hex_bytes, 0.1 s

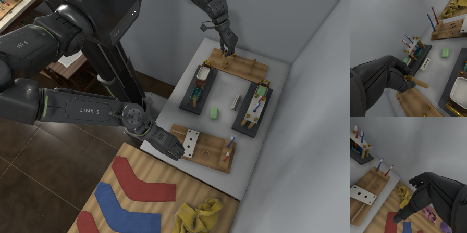R -70 642 176, 0 100 0, 89 0 -46, 81, tips 13 -10 103, 18 89 104, 3 90 105, -11 90 102, -24 88 86. L 180 746 642, 1 100 0, -64 0 77, 9, tips 12 -28 104, 20 -50 105, 5 -49 105, -8 -36 47, -18 -35 43. Base. Camera 978, -7 92 40, 100 8 0

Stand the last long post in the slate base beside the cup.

8008008008008008000008008008008008008008008008008008008008008008009327F28137FE8048E8FFF800800800800800800800800800800800800800800800800800800
